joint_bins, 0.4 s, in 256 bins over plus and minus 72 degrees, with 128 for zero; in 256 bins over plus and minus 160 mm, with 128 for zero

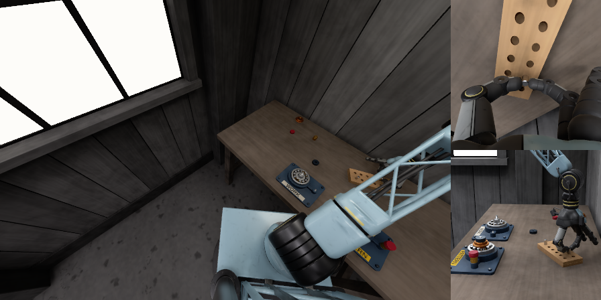R joints 56 50 -4 86 4 44 -60, 458 -649 898, 0 0 -100, 100 -2 0, 10, tips 0 -19 158, 30 123 158, 0 14 160, -30 124 157. Torso joints 548. Base. Camera 13 209 1689, 58 5 -81, 9 -100 0

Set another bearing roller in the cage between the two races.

128 125 128 128 128 130 128 0 128 132 127 128 119 135 128 124 126 128 120 134 128 128 128 128
